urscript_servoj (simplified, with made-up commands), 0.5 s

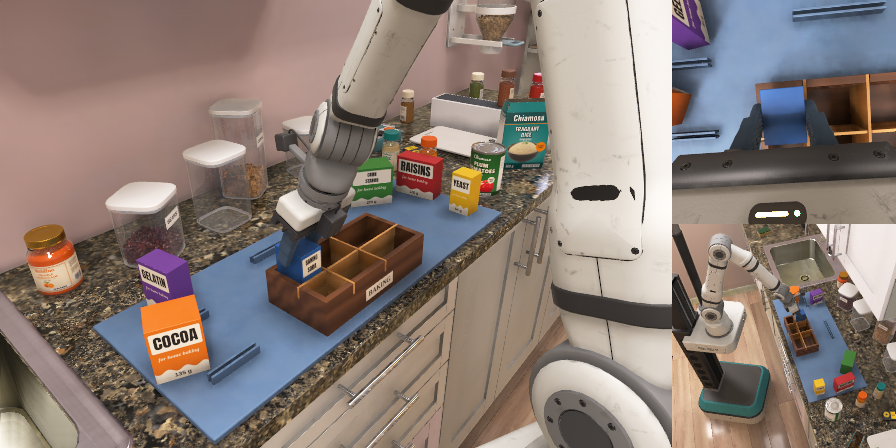R joints -10 14 130 30 13 -43, 521 107 108, 38 18 -91, 43 -90 0, 43. Torso joints 549. Camera -93 297 503, 81 -33 -48, -39 -92 -2
servoj([-0.1731, 0.2445, 2.2712, 0.5249, 0.2318, -0.7563])
rq_move(156)
set_torso([0.549])

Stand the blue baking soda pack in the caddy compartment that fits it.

servoj([-0.1726, 0.2667, 2.2821, 0.6056, 0.1999, -0.8408])
rq_move(164)
